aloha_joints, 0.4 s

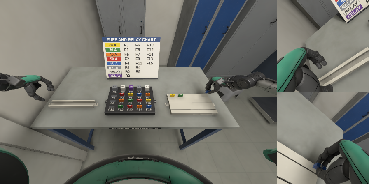R joints 46 82 -64 96 65 -35 25, 489 -448 84, 2 -1 -100, 100 -1 2, 5, tips 15 36 124, 24 55 125, 6 56 125, -9 40 64, -21 39 57. L joints -29 57 40 121 63 -71 7, 385 447 184, 0 0 -100, -100 1 0, 47, tips 15 -15 124, 24 -78 126, 7 -78 125, -10 -40 66, -22 -39 60. Torso joints 361. Base. Head 0 49. Camera 90 0 554, 64 0 -77, 0 -100 0
[-0.503, 0.988, 0.702, 2.108, 1.093, -1.244, 0.120, 0.49, 0.015, -0.015, 0.124, 0.024, -0.078, 0.126, 0.007, -0.078, 0.125, -0.010, -0.040, 0.066, -0.022, -0.039, 0.060, 0.795, 1.432, -1.112, 1.680, 1.138, -0.618, 0.433, 0.05, 0.015, 0.036, 0.124, 0.024, 0.055, 0.125, 0.006, 0.056, 0.125, -0.009, 0.040, 0.064, -0.021, 0.039, 0.057, 0.361, 0.000, 0.000, 0.000, 0.001, 0.852]

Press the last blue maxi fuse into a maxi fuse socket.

[-0.503, 0.988, 0.699, 2.108, 1.091, -1.242, 0.121, 0.49, 0.015, -0.015, 0.124, 0.024, -0.077, 0.126, 0.007, -0.078, 0.125, -0.010, -0.040, 0.065, -0.021, -0.039, 0.059, 0.820, 1.413, -1.108, 1.932, 0.892, -0.789, 0.759, 0.00, 0.016, 0.047, 0.121, 0.022, 0.048, 0.123, 0.005, 0.051, 0.122, -0.010, 0.040, 0.059, -0.020, 0.040, 0.054, 0.362, 0.000, 0.000, 0.000, 0.001, 0.851]
